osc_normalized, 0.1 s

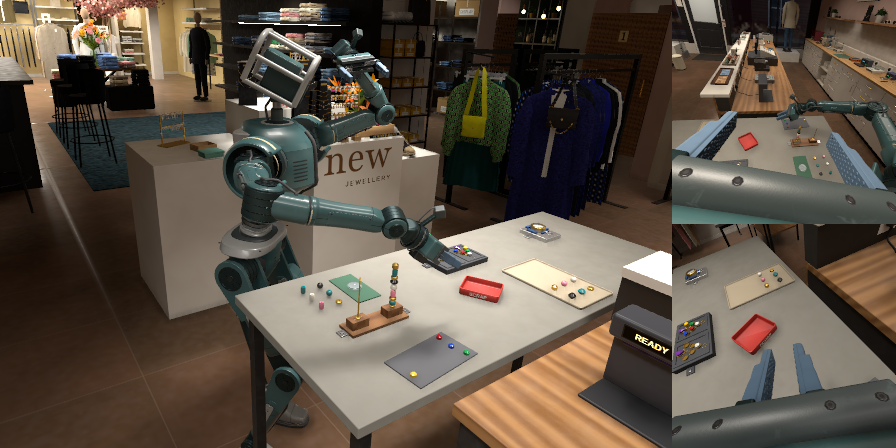R 615 -287 168, 68 46 -56, 56 -83 0, 24. L 291 90 565, 61 -74 -29, -79 -60 -13, 110. Base. Camera 628 -1444 697, -25 90 -37, 96 28 3

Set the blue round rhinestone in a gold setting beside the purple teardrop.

[0.005, -0.134, -0.014, 0.001, -0.006, -0.006, 0.56, 0.000, 0.000, 0.000, 0.000, 0.000, 0.000, -1.00, 0.000, 0.000, 0.000]
